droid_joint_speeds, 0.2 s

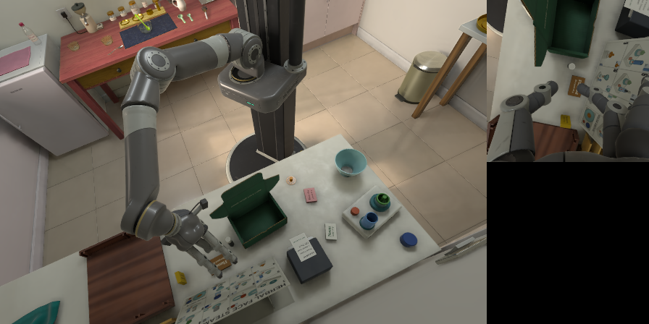R joints 7 64 52 66 -60 91 -63, 651 261 181, -24 14 -96, 29 96 6, 35, tips 0 -30 176, 30 125 157, 0 27 178, -30 125 157. Torso joints 774. Base. Camera 686 582 951, -35 -42 -84, -60 79 -15

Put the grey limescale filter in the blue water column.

[-0.13, 0.11, -0.04, 0.16, -0.14, -0.23, -0.28, 0.77, 0.000, 0.000, 0.000, 0.000, 0.000, 0.000, 0.000, 0.000, 0.000, 0.000, 0.000, 0.000, 0.000, 0.000, 0.000, 0.00]
